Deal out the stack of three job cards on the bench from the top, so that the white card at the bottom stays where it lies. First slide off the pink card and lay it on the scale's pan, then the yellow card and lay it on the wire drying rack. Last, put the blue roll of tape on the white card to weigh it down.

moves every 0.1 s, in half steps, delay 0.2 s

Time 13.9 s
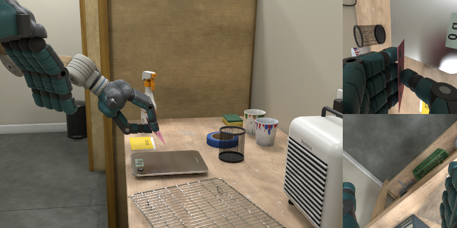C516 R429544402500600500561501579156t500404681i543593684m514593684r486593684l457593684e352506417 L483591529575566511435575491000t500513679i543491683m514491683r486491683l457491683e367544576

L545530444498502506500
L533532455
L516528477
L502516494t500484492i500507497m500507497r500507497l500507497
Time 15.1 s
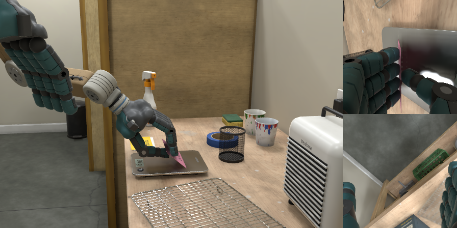C516 R429544402499600500561501579156t500404681i543593684m514593684r486593684l457593684e352506417 L495604513570571509430571491001t500516680i543489683m514489683r486489683l457489683e380549554

L488496498t500509501i500491501m500491501r500492501l500492501
L484492498i500496501m500496501
L481490498t500510501i500491500m500491500r500491500l500491500
L481492498t500505501i500496500m500496500r500496500l500496500
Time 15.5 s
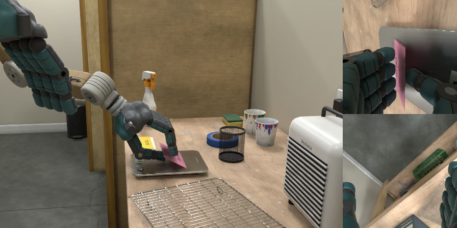C516 R429544402499600500561501579156t500404681i543593684m514593684r486593684l457593684e352506417 L493604513570571509430571491016t500523679i543480683m514480683r486480683l457480683e378549554

L481492498t500508501i500493500m500493500r500493500l500493500
L484492498t500508500i500493500m500493500r500493500l500493500
L488492498i500493500m500493500r500493500l500493500
Lt500504500
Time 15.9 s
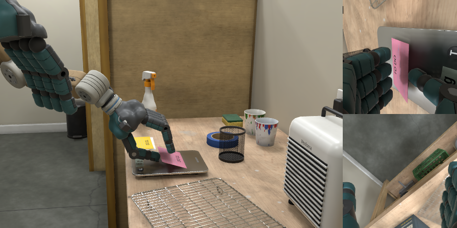C516 R429544402499600500561501579156t500404681i543593684m514593684r486593684l457593684e352506417 L490603513570571509430571491031t500530680i543473684m514473684r486473684l457473684e376550554

hold
hold
L485470506t500503500i500498500m500498500r500498500l500498500
L472448513499500502500
